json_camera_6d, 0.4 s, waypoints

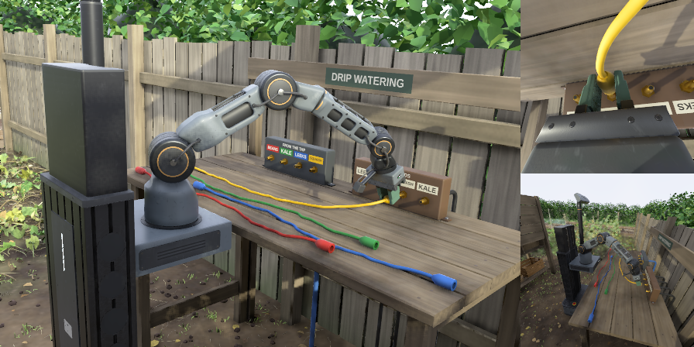R 384 68 1487, 28 82 50, -66 -22 72, 24. Base. Camera 484, 4 -97 -25
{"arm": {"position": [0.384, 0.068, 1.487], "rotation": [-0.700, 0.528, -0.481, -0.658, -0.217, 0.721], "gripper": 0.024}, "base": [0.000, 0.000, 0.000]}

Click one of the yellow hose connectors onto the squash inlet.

{"arm": {"position": [0.404, 0.065, 1.503], "rotation": [-0.701, 0.530, -0.477, -0.656, -0.217, 0.723], "gripper": 0.001}, "base": [0.000, 0.000, 0.000]}
